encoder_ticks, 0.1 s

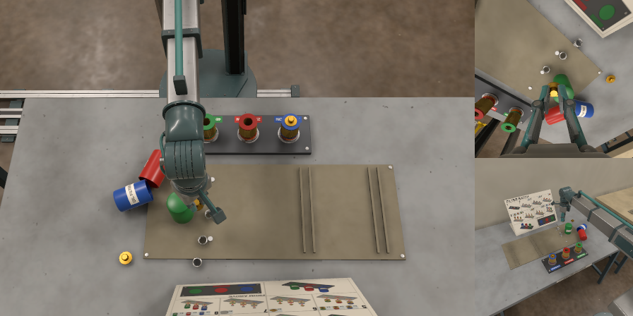R joints -4 93 150 147 0 -93 -36, 804 54 148, 0 -1 -100, 64 -76 0, 15. Torso joints 698. Base. Camera 1167 167 1167, -42 -2 -91, 0 100 -2
2000,3110,150,147,2044,986,1639,15,698,0,0,2048

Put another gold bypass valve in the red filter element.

1962,3118,125,122,2046,977,1677,11,698,0,0,2048
